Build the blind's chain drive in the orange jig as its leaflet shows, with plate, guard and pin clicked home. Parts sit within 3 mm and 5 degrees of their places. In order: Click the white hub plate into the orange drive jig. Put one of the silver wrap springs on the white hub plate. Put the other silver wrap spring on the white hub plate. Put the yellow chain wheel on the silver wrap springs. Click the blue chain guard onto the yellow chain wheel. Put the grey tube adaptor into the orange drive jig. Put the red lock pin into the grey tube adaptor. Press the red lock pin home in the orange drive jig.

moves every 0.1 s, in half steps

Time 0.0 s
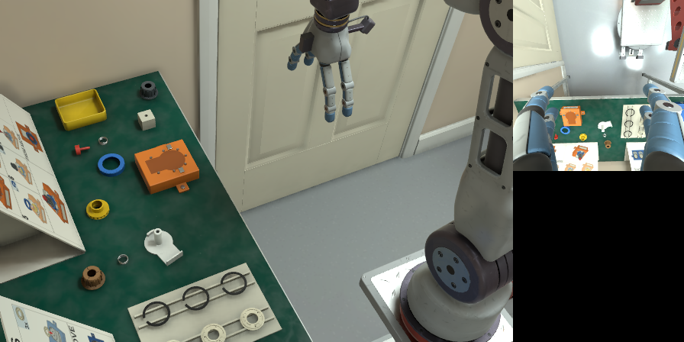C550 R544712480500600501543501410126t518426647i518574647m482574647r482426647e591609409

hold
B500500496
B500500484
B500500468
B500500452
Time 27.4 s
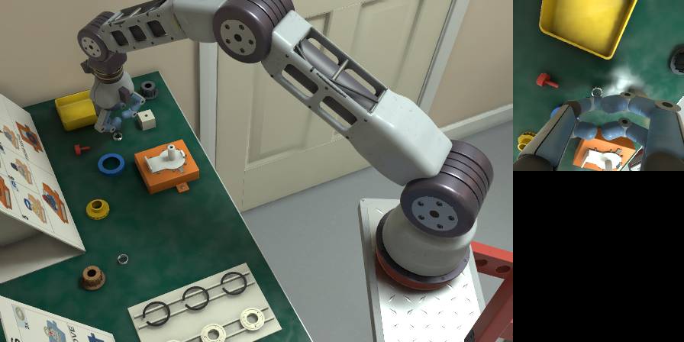C550 R439775511500600500565500576000t500500647i518511608m482511608r482489608e511668470

R500476500
R500488500
R500496500
hold
hold
Rt500499500i500500501m500500501
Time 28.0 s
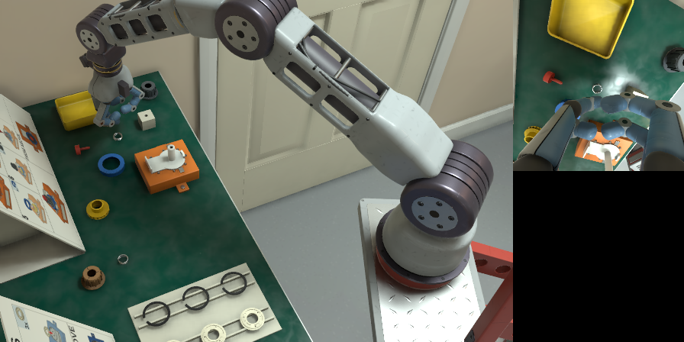C550 R439772511500600500565500576000t500500647i518511608m482511608r482489608e512667470

Rt503489504i500503511m500503511r500496511
Rt508467507i500520531m500520531r500480531
Rt513445504i500546537m500546537r500454537
Rt512447498i500555524m500555524r500445524
Rt510460492i500538507m500538507r500462507
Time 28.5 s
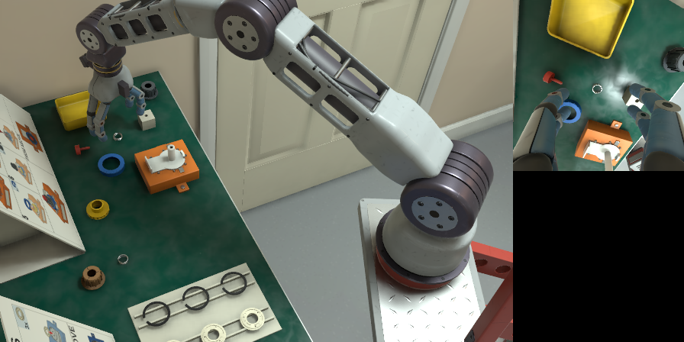C550 R439772511500600500565500576105t514440652i518562649m482562649r482438649e512667470

Ri500520498m500520498r500479498
hold
Rt501497499r500496499
Rt501504500i500498500m500498500r500502500
R499498498500506500500t501508500i500494500m500494500r500506500
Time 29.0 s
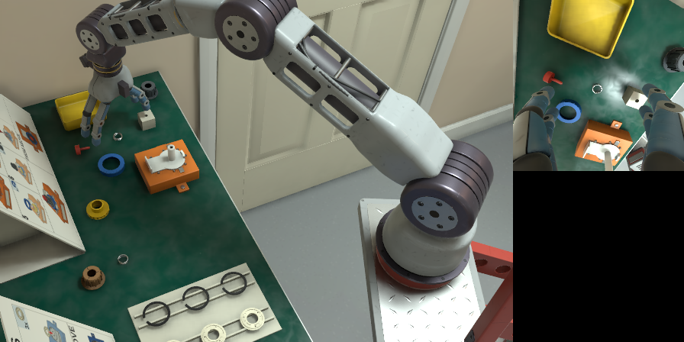C550 R439772511500600500565500576126t518429647i518571647m482572647r482428647e512667470

R500496497500516500500t500511500i500491500m500491500r500509500
R499496493499532498500t500510500i500490500m500490500r500510500
R498500491499548498500t500508500i500490500m500490500r500510500
R496506488499564498500t500506500i500490500m500490500r500510500
R496510488497572500500t500505500i500489500m500489500r500511500
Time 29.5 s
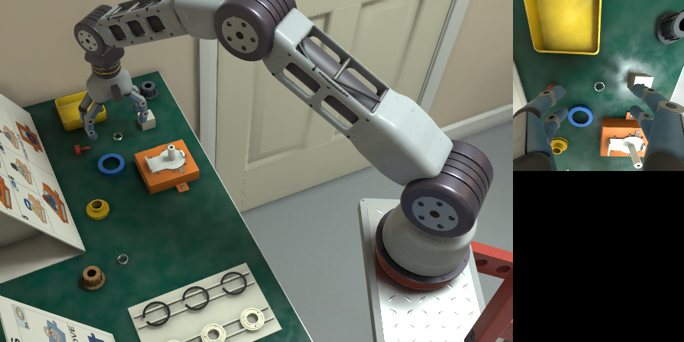C550 R438772509501600499590500544096t518444647i518555647m482556647r482444647e512667469

R494514487496576498500t500505500i500489500m500489500r500511500
R494518489496576498500t500506499i500489498m500489498r500511498
R494522492497572500500t500507500i500489494m500489494r500511494
R493522495498566501500t500508500i500489489m500489489r500511489
R498522497500550500500t500508497i500490487m500490487r500510487
